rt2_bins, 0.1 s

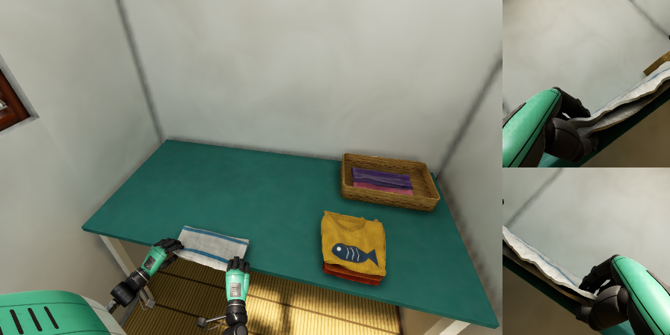R 579 -112 807, 80 26 -54, 51 16 84, 20, tips 15 29 124, 21 63 126, 4 65 126, -13 61 122, -28 63 109. L 579 114 810, 81 -27 -53, -50 17 -85, 16, tips 16 -31 124, 21 -62 126, 4 -62 126, -13 -61 122, -28 -63 109. Base. Camera 146 -350 1651, 74 26 -62, 31 -95 -4

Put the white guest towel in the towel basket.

0 128 128 129 128 128 128 252 128 129 128 128 127 128 128 127 128 128 127 128 128 127 128 128 127 129 128 128 128 255 128 127 128 128 129 128 128 129 128 128 129 128 128 129 128 128 128 128
